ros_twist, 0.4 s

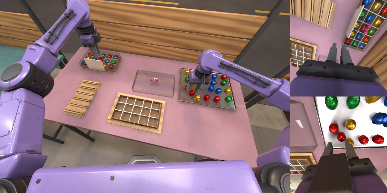R 501 -283 914, 0 0 -100, -8 -100 0, 42. L 672 242 1032, 0 0 -100, 100 -8 0, 17. Base. Head -2 58. Camera 119 -3 1461, 53 -2 -85, -3 -100 0

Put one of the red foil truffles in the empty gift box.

right_twist: {linear: {x: 0.007, y: -0.022, z: 0.000}, angular: {x: 0.00, y: 0.00, z: 0.13}}
right_gripper: {position: 0.042}
left_twist: {linear: {x: 0.000, y: 0.000, z: 0.000}, angular: {x: 0.00, y: 0.00, z: 0.00}}
left_gripper: {position: 0.017}
cmd_vel: {linear: {x: 0.000, y: 0.000}, angular: {z: 0.000}}
head: {pan: 0.00, tilt: 0.00}
